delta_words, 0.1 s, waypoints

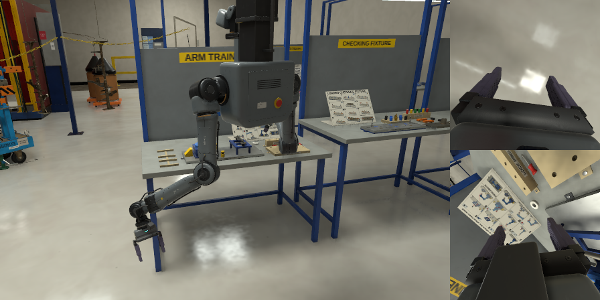R 292 500 2101, -7 65 76, -34 70 -63, 91. L -341 861 1157, 27 91 -33, -87 8 -49, 94. Base. Camera 1456, 0 31 95, 100 2 0

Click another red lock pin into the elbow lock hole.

R right 0 tipaway 0 L left 1 near 1 tipaway 0 B498379561
